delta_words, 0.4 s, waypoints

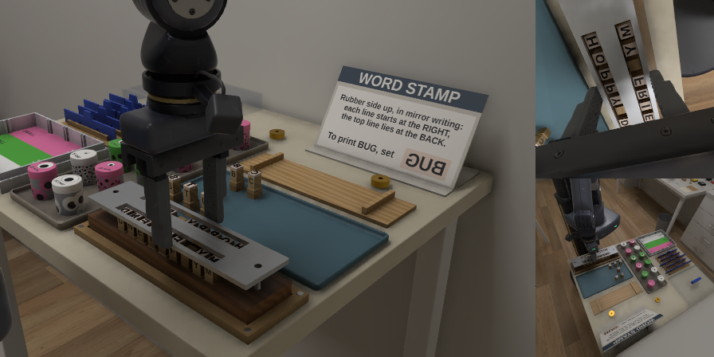R -76 275 498, -1 100 0, -67 -1 -74, 57. Base. Camera 333, 0 41 91, 100 -1 0

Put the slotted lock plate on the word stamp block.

R down 6 near 1 tipaway 0 close 6 B500500500
